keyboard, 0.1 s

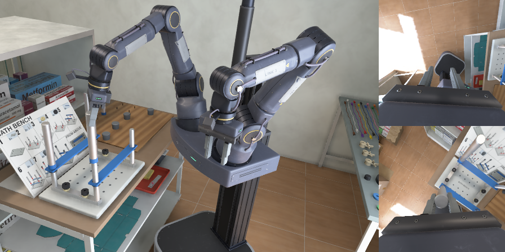R -293 503 925, -22 97 -8, -35 0 94, 28. L 115 479 720, 0 100 0, -83 0 55, 42. Base. Camera 1618, 4 47 88, 100 -8 0

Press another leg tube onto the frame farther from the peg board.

R> f3 x27
